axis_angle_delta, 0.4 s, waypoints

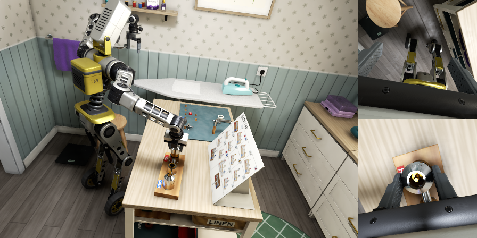R 40 -651 111, 31 19 -93, 53 -85 0, 47. L 378 143 358, 0 0 -100, 0 -100 0, 110. Base. Camera -662 -1216 852, 66 53 -53, 68 -73 11

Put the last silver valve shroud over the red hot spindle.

right position: 0.0 0.0 -1.4; rotation: -0.85 0.31 -0.43 0.1; gripper: 4.0
left position: 0.0 0.0 0.0
base: 0.0 0.0 0.0
